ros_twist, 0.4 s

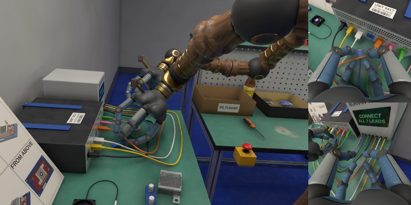R 672 -433 60, 63 54 -56, -18 -59 -78, 36, tips 0 -28 179, 28 0 179, 0 27 179, -27 0 179. L 722 -187 40, 66 29 -70, 73 -45 51, 35, tips 0 28 179, 28 0 179, 0 -27 179, -28 0 179. Camera 745 492 454, -15 -91 -39, -99 13 8

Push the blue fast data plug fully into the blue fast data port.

right_twist: {linear: {x: 0.000, y: 0.000, z: 0.000}, angular: {x: 0.00, y: 0.00, z: 0.00}}
right_gripper: {position: 0.036}
right_thumb: {thumb_x: 0.000, thumb_y: 0.000, thumb_z: 0.000}
right_index: {index_x: 0.000, index_y: 0.000, index_z: 0.000}
right_middle: {middle_x: 0.000, middle_y: 0.000, middle_z: 0.000}
right_ring: {ring_x: 0.000, ring_y: 0.000, ring_z: 0.000}
left_twist: {linear: {x: 0.008, y: 0.005, z: -0.020}, angular: {x: 0.00, y: 0.00, z: 0.00}}
left_gripper: {position: 0.026}
left_thumb: {thumb_x: 0.000, thumb_y: -0.012, thumb_z: -0.001}
left_index: {index_x: -0.014, index_y: 0.000, index_z: -0.003}
left_middle: {middle_x: 0.000, middle_y: 0.013, middle_z: -0.003}
left_ring: {ring_x: 0.015, ring_y: 0.000, ring_z: -0.002}
